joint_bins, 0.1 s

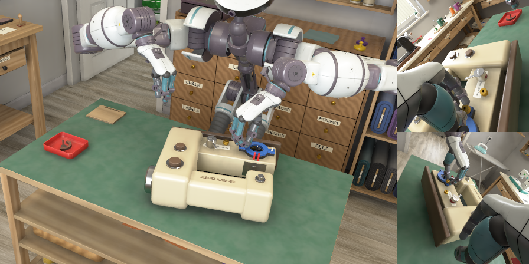R joints 125 45 -62 110 96 -79 3, 687 -69 205, 1 0 -100, 46 89 0, 5, tips 22 40 153, 24 77 155, 9 54 93. L joints 151 66 -101 118 89 -61 23, 700 239 139, 2 1 -100, -86 52 -1, 1, tips 16 -50 150, 33 -78 154, 8 -64 152. Torso joints 278. Base. Camera 1873 539 874, -80 -31 -52, -41 91 8

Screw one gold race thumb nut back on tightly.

128 128 128 128 128 128 128 11 128 128 128 128 128 128 128 128 128 126 126 129 120 151 127 87 0 128 128 128 128 128 128 128 128 128 128 128 128 128
